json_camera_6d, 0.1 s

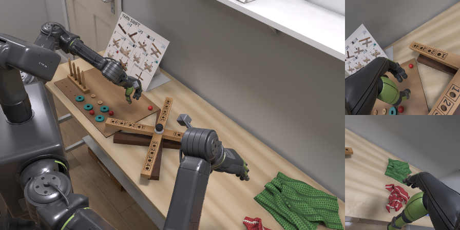R 126 168 808, -9 73 67, 89 -24 39, 96, tips 15 -12 123, 21 106 124, 4 106 125, -13 107 122, -28 104 102. L -176 -72 1322, -9 73 68, -56 53 -64, 24, tips 15 -27 124, 24 -67 125, 6 -66 125, -10 -40 66, -21 -40 59. Base. Camera 1023, 9 -73 -67
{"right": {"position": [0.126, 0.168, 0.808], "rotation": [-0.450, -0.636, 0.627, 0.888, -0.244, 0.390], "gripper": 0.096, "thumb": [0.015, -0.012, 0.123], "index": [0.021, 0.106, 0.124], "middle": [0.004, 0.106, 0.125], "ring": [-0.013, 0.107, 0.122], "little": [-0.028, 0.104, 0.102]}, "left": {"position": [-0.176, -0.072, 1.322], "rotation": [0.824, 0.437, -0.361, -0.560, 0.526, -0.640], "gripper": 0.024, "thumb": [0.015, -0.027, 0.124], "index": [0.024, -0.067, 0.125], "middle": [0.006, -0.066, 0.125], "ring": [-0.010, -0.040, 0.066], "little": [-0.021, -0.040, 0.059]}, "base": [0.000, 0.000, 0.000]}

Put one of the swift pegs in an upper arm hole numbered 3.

{"right": {"position": [0.126, 0.168, 0.809], "rotation": [-0.450, -0.635, 0.628, 0.888, -0.244, 0.390], "gripper": 0.096, "thumb": [0.015, -0.012, 0.123], "index": [0.021, 0.106, 0.124], "middle": [0.004, 0.106, 0.125], "ring": [-0.013, 0.107, 0.122], "little": [-0.028, 0.104, 0.102]}, "left": {"position": [-0.216, -0.098, 1.346], "rotation": [0.856, 0.405, -0.321, -0.508, 0.551, -0.662], "gripper": 0.018, "thumb": [0.016, -0.036, 0.122], "index": [0.023, -0.062, 0.124], "middle": [0.006, -0.062, 0.123], "ring": [-0.010, -0.040, 0.065], "little": [-0.021, -0.040, 0.058]}, "base": [0.000, 0.000, 0.000]}
